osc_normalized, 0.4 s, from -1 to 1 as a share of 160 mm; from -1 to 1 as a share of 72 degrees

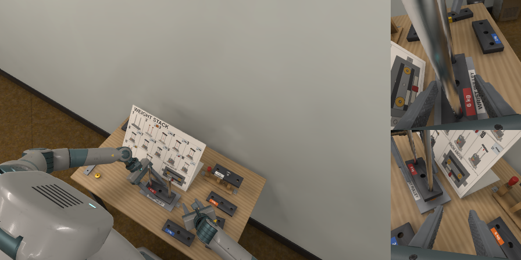R 465 -59 859, 44 50 -74, 79 -61 6, 50. L 463 116 788, 0 -77 -64, -100 0 1, 72. Base. Camera 81 -188 2047, 52 22 -83, 51 -85 9

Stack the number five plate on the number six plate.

[-0.154, -0.316, -0.119, 0.042, -0.206, 0.018, 0.00, -0.039, 0.374, 0.309, 0.019, -0.003, 0.059, -0.12, 0.000, 0.000, 0.000]
